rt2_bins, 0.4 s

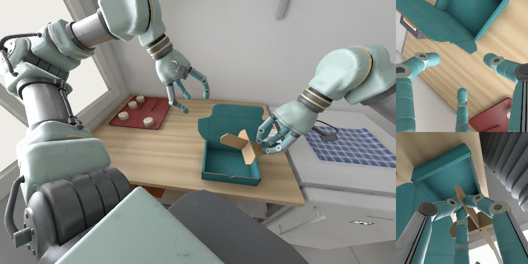R 418 41 1020, -27 28 -92, -86 35 36, 1, tips 0 -7 146, 10 5 146, -6 4 146. L 386 289 1107, 30 -34 -89, -95 -10 -28, 72, tips 0 44 147, 39 -22 147, -38 -21 146. Base. Head 36 44. Camera 91 51 1331, 58 42 -70, 59 -81 0

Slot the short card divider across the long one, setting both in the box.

0 129 146 96 85 92 118 255 128 128 128 128 128 128 128 128 128 126 172 107 143 138 121 126 128 128 128 128 128 128 128 128 128 128 128 128 128 128
